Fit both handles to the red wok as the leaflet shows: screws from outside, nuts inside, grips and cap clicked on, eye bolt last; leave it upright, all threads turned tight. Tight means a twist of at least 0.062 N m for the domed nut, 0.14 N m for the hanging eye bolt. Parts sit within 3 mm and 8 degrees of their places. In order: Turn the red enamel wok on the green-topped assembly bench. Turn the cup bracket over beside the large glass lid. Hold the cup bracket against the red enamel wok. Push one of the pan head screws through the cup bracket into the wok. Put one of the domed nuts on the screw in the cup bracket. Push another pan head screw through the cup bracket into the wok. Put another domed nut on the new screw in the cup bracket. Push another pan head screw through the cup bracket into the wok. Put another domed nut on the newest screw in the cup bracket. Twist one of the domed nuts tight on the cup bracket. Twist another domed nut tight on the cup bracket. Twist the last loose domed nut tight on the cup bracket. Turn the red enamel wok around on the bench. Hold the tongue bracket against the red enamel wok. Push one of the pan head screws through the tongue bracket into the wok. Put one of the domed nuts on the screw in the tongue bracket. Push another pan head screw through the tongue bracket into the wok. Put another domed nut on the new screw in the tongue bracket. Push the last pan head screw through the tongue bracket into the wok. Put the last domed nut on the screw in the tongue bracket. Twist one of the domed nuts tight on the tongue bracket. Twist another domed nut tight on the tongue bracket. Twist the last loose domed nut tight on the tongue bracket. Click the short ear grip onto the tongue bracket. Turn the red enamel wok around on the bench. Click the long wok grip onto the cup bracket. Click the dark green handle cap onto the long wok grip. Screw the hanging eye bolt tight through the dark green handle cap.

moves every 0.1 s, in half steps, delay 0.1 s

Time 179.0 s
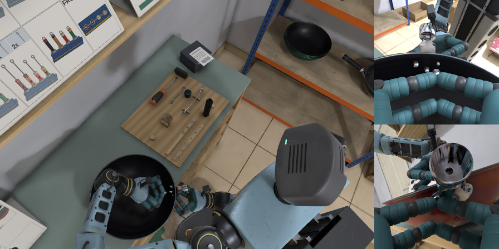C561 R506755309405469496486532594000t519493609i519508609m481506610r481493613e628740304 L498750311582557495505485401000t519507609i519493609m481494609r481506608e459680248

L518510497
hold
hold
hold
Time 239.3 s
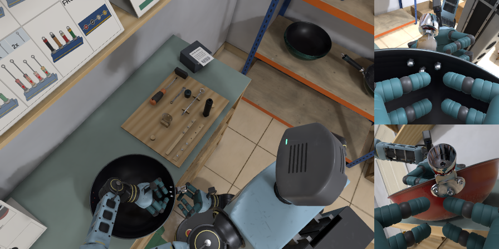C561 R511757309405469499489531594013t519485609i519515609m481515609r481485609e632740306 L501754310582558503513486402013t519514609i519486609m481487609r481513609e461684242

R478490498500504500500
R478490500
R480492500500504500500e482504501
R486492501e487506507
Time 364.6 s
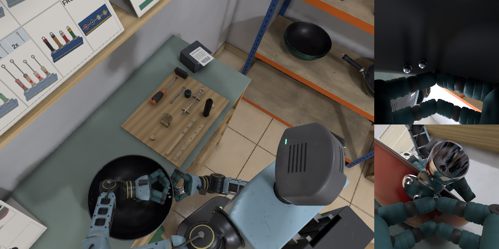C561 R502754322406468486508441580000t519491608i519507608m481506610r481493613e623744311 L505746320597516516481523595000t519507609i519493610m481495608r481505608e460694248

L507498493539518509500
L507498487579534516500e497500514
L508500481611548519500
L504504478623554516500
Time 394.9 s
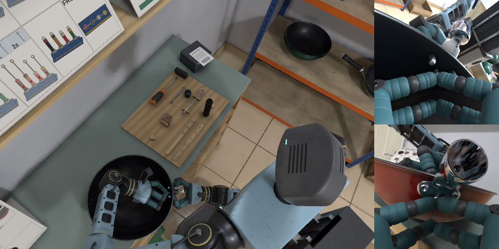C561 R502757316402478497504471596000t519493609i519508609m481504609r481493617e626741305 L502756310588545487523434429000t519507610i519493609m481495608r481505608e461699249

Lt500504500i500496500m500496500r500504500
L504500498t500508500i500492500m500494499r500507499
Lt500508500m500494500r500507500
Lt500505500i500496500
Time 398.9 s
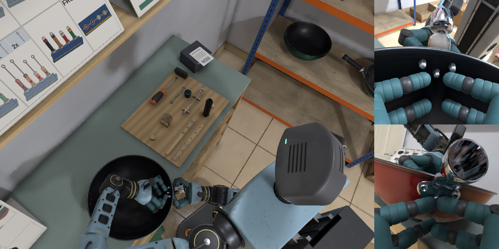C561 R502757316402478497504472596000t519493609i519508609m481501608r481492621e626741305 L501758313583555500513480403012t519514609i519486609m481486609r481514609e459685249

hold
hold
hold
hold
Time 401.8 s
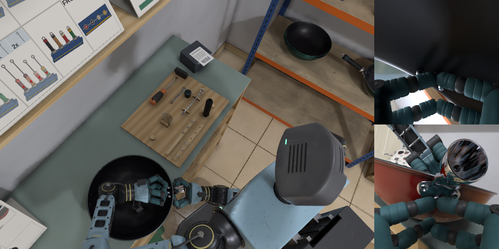C561 R502757316402478497504471596000t519493609i519508609m481501608r481492621e626741305 L504749317597517515478559578000t519507609i519493609m481495608r481506608e461695248

L508496477641534515500
L506500476642534511500t500492494i500512490m500510492r500490492
L504506478640536507500e502508502
L502510478640542505500t500491493i500513489m500511491r500489491
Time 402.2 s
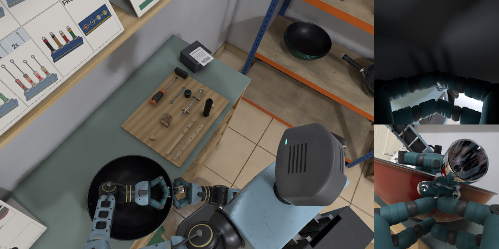C561 R502757316402478497504471596000t519493609i519508609m481501608r481492621e626741305 L505748313598517508495485599000t519507609i519493609m481495608r481505608e461696247

L499514482638548507500
L499516486638554509500t500490492i500514487m500512489r500488489
L497518490636556511500
L496520494636556511500
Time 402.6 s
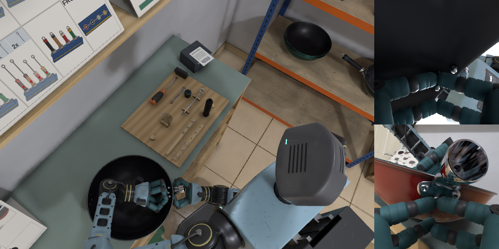C561 R502757316402478497504471596000t519493609i519508609m481501608r481492621e626741305 L504751310598521495520416550000t519507609i519493609m481495608r481505608e461698249

L494522498636556511500
L494520502638556511500e498496504
L496520506637558513500e498494498
L495516508621550512500
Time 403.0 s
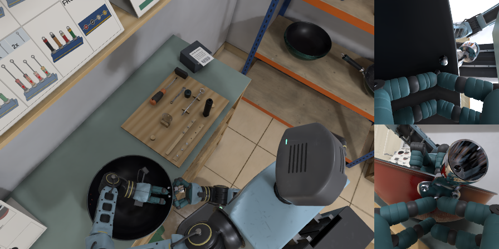C561 R502757316402478497504471596000t519493609i519508609m481501608r481492621e626741305 L503754309593535487530409472000t519507609i519493609m481495607r481505607e461699250

L497510508582536509500
L500506504
hold
hold
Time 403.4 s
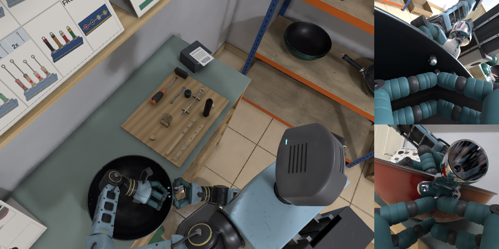C561 R502757316402478497504471596000t519493609i519508609m481500608r481492621e626741305 L502756310588545487524432431000t519507609i519493609m481495607r481505607e461699249

hold
Lt500491493i500512490m500510491r500490491
Lt500496497i500505496m500505496r500495496
Lt500501500i500499500m500499500r500501500
Lt500503500i500497500m500497500r500503500
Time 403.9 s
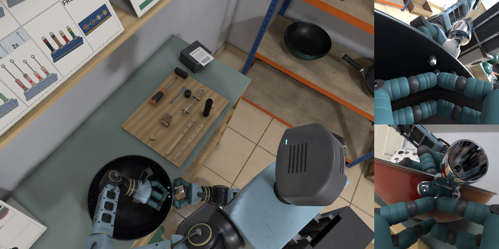C561 R502757316402478497504471596000t519493609i519508609m481500608r481492621e626741305 L502756311588545487524434429000t519507609i519493609m481495607r481505608e461699249

Lt500505500i500495500m500495500r500505500
Lt500507500i500493500m500494500r500506500
Lm500494501r500505501
Lt500502500r500504501
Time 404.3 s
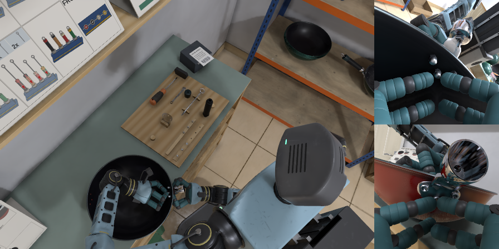C561 R502757316402478497504471596000t519493609i519508609m481500608r481492621e626741305 L502757310588545487524433430009t519513609i519488609m481489608r481511608e461699249

hold
hold
L504498498498498500500
L504494496468486497500
L503488492426470494500
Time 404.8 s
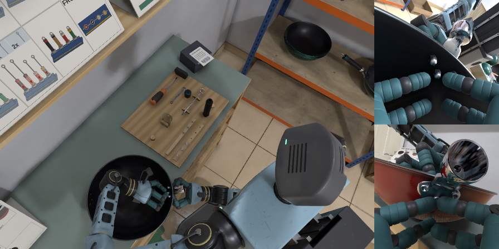C561 R502757316402478497504471596000t519493609i519508609m481500608r481492621e626741305 L502756310588545487524432430012t519514609i519486609m481486609r481514609e461699249

L505482490390454491500
L507478491372448490500
L510478495367444487500
L512478499365444487500
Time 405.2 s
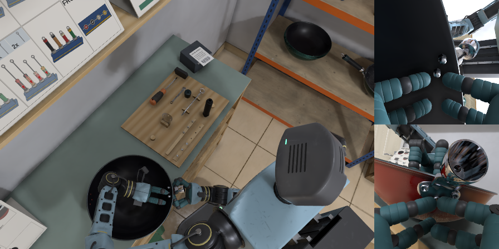C561 R502757316402478497504471596000t519493609i519508609m481500608r481492621e626741305 L503754309594532487530406485012t519514609i519486609m481486609r481514609e461699250

L510478505363444487500
L509478509363444487500e499484486
L507480513362448491500
L507484517362450493500
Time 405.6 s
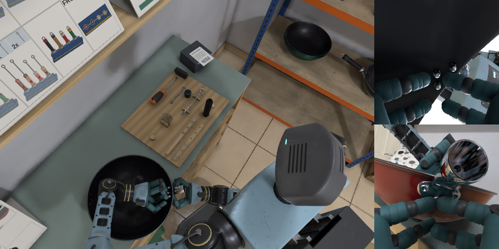C561 R502757316402478497504471596000t519493609i519508609m481500608r481492621e626741305 L504750310598519498516423561012t519514609i519486609m481486609r481514609e461699249

L506488521362456493500
L504492522360462493500
L502496522360466491500
L500500524359468487500
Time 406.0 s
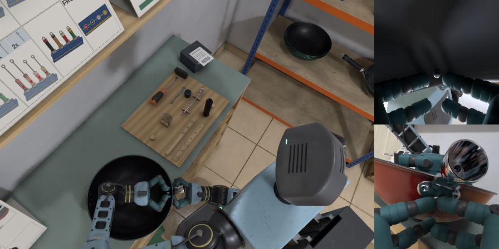C561 R502757316402478497504471596000t519493609i519508609m481500608r481492621e626741305 L505748314598517508494488599012t519514609i519486609m481486609r481514609e461696247

L498506522361464483500
L496508520361458483500e496488502
L495514516363450485500e499482486
L493514511363446487500e500476478
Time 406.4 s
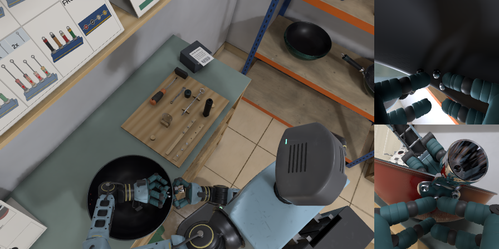C561 R502757316402478497504471596000t519493609i519508609m481500608r481492621e626741305 L504749317597517515477561576012t519514609i519486609m481486609r481514609e461695248

L493518507365444487500e502474472
L494520504365444487500
L494520500365444487500
L494518496363444487500
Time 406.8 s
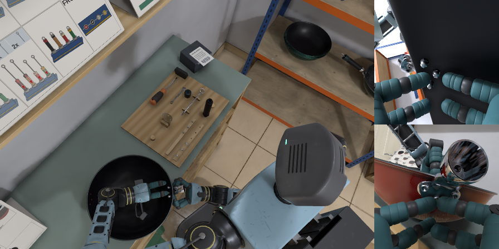C561 R502757316402478497504471596000t519493609i519508609m481500608r481492621e626741305 L502752319593525527470594515012t519514609i519486609m481486609r481514609e461691244

L495518492362442489500
L497516488362444489500
L499514484360446493500
L501510482356452494500
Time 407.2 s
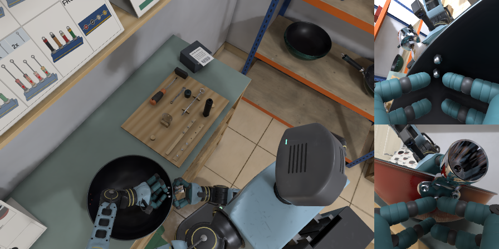C561 R502757316402478497504471596000t519493609i519508609m481500608r481492621e626741305 L501756318586541530484577438012t519514609i519486609m481486609r481514609e462688240

L504506480352458494500
L506504478352464492500e481494561
L505502484386474495500i500500501e483494557
L503500490430484496500
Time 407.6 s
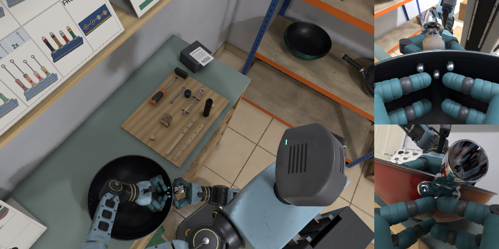C561 R502757316402478497504471596000t519493609i519508609m481500608r481492621e626741305 L501757314583555511507509401011t519514609i519486608m481486609r481514609e460686244

Li500500501
hold
hold
hold
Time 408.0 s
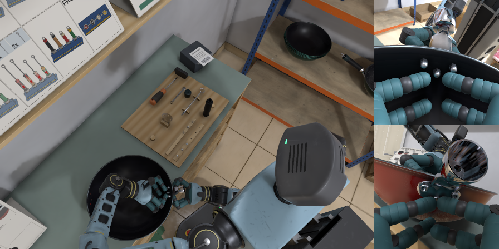C561 R502757316402478497504471596000t519493609i519508609m481500608r481492621e626741305 L501758313584555500514478403011t519514609i519486609m481486609r481514609e459686249

Lt500501501
hold
hold
L504500500
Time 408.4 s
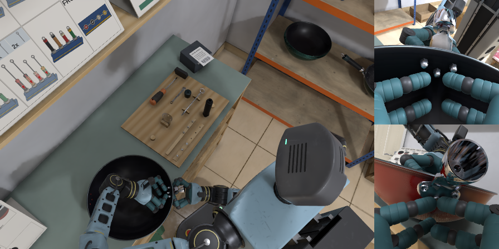C561 R502757316402478497504471596000t519493609i519508609m481500608r481492621e626741305 L501758313584555500514478403012t519514609i519486609m481486609r481514609e459686249

Lt500495500i500505500m500504500r500496500
Lm500505500r500495500
L504498500502502502500t500495500i500505500
Lt500495500i500505500m500505500r500495500
Lt500495500i500505500m500505500r500495500
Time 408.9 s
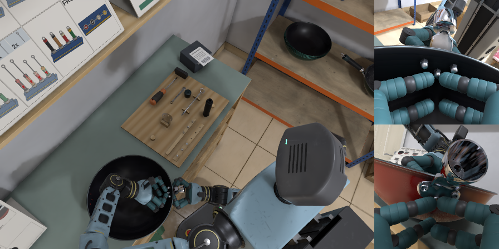C561 R502757316402478497504471596000t519493609i519508609m481500608r481492621e626741305 L501758313584555500514478403003t519509609i519490609m481490609r481510609e459686249

L502500498t500500499i500505500
L502500500504500500500t500498498i500504497m500503498r500497498
L504500504542510503500m500502497r500498497
L503500512588520507500t500495498i500504496m500503497r500497497
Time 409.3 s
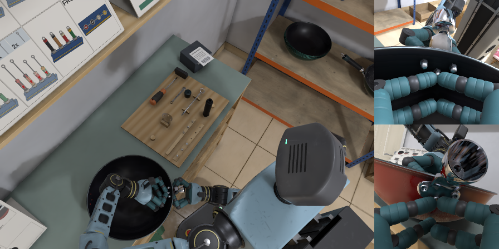C561 R502757316402478497504471596000t519493609i519508609m481500608r481492621e626741305 L501758313583555500513479403000t519508610i519493610m481493609r481507609e459686249

L505498516626530508500m500504497r500496497
L504494520642536507500i500506496
L506490521644542508500t500496497i500507495m500505497r500495497
L506486521642548507500
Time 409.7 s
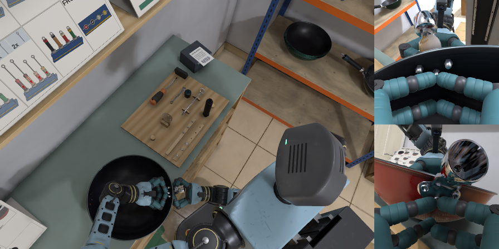C561 R502757316402478497504471596000t519493609i519508609m481500608r481492621e626741305 L501757315583554516503525403000t519507609i519492609m481494608r481506608e461686242

L509484517640552509500t500495497i500508494m500506496r500494496
L509482513640554511500
L511480509638554511500t500495497i500509494
L512478503638556511500t500494496i500510493m500507495r500493495e493520532
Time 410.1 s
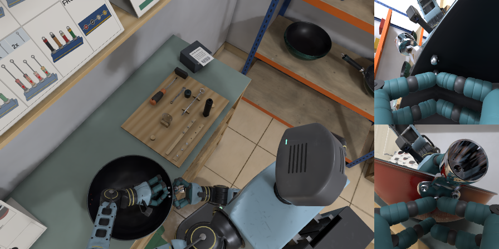C561 R502757316402478497504471596000t519493609i519508609m481500608r481492621e626741305 L502755319588536530477589460000t519506609i519493609m481494608r481506608e462689241

L512478499638556511500
L512478495638556511500i500511492m500508494r500492494
L513480491637554513500
L513484485637552513500t500493494i500512490m500509493r500491493
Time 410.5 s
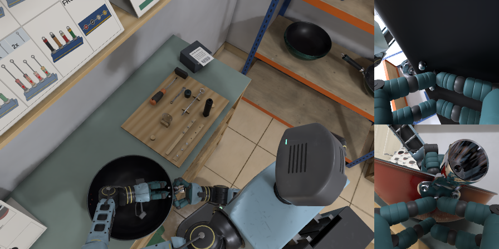C561 R502757316402478497504471596000t519493609i519508609m481500607r481492621e626741305 L503751319594523524470591530000t519506609i519493609m481494608r481506608e461693246

L512488481639546517500
L510490479639542517500t500492494i500513489m500510492r500490492
L508494477641536515500
L506498476641534513500t500491493i500514488m500511491r500489491
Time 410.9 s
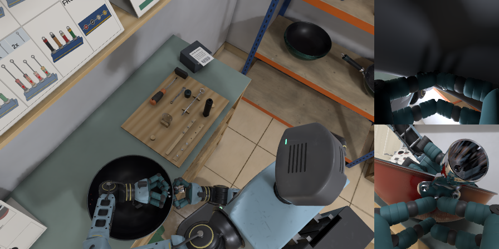C561 R502757316402478497504471596000t519493609i519508609m481500607r481492621e626741305 L505749316598517511484531594000t519507609i519493609m481495608r481505608e461695248

L504504476642536507500e502506496
L504508478640540505500i500515487m500512490r500488490
L502514480638546505500
L499516484638552507500
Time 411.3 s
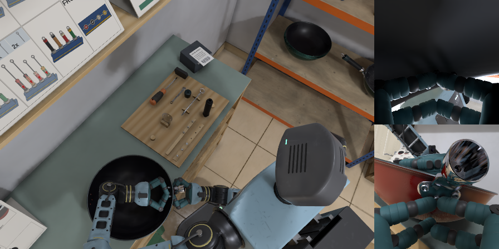C561 R502757316402478497504471596000t519493609i519508609m481500607r481492621e626741305 L505749312598517504504455589000t519507609i519493609m481495608r481505608e461696247

L499518486636554509500
L497520492636556511500t500490492
L496522496636558511500
L496522500638558511500e499502508
